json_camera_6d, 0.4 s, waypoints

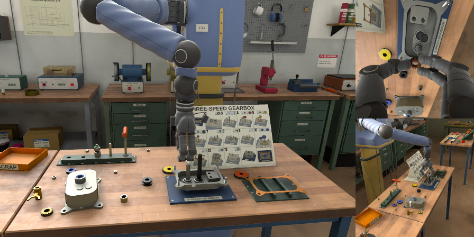R 19 138 955, -3 95 31, 21 31 -93, 14, tips 0 -20 158, 15 17 160, -15 17 160. Base. Camera 552, 2 -95 -31
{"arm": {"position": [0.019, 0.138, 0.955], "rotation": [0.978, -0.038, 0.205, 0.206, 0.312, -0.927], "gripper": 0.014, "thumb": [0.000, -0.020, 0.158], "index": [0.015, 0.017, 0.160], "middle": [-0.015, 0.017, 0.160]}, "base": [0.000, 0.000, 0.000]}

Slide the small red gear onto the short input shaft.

{"arm": {"position": [0.022, 0.142, 0.946], "rotation": [0.976, -0.041, 0.213, 0.215, 0.301, -0.929], "gripper": 0.000, "thumb": [0.000, -0.013, 0.155], "index": [0.015, 0.011, 0.158], "middle": [-0.015, 0.012, 0.157]}, "base": [0.000, 0.000, 0.000]}
